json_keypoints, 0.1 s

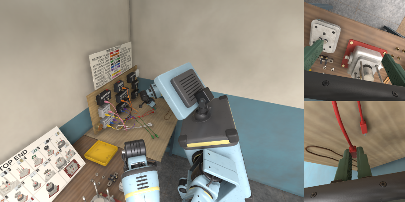R 472 -476 69, -34 -45 -83, 80 -60 -1, 11. L 339 335 229, 0 0 -100, -1 100 0, 110. Base. Camera 194 680 870, 22 -83 -52, -96 -28 4
{"right": {"points": [513.3, -422.2, 168.1, 460.1, -466.5, 68.9, 484.8, -484.9, 68.6]}, "left": {"points": [339.3, 334.9, 349.2, 338.9, 400.3, 229.4, 340.0, 270.3, 229.0]}, "base": [0.0, 0.0, 0.000]}

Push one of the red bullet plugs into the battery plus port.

{"right": {"points": [514.4, -394.1, 191.5, 478.2, -452.8, 92.8, 496.6, -460.6, 92.6]}, "left": {"points": [339.7, 335.2, 348.8, 339.3, 400.5, 229.0, 340.4, 270.5, 228.6]}, "base": [0.0, 0.1, 0.000]}
